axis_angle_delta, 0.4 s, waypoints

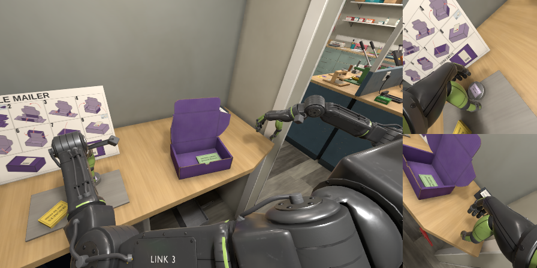R 510 -172 1001, 13 7 -99, 86 49 14, 51, tips 15 14 124, 21 80 125, 4 79 125, -12 80 121, -28 82 109. L 575 532 926, 0 0 -100, -99 -12 0, 78, tips 15 0 125, 21 -94 126, 4 -93 125, -13 -94 121, -27 -95 107. Base. Camera 8 404 1454, 73 -37 -58, -39 -91 10

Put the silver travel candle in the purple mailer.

right position: 0.0 0.0 0.0; rotation: 0.97 0.22 0.06 0.1; gripper: 5.1; thumb: 0.0 0.0 0.0; index: 0.0 0.0 0.0; middle: 0.0 0.0 0.0; ring: 0.0 0.0 0.0; little: 0.0 -0.1 0.0
left position: 0.0 0.9 -0.6; rotation: 0.79 -0.61 -0.01 0.5; thumb: 0.0 0.1 0.0; middle: 0.0 0.0 0.0; ring: 0.0 0.0 0.0
base: 0.0 0.0 0.0
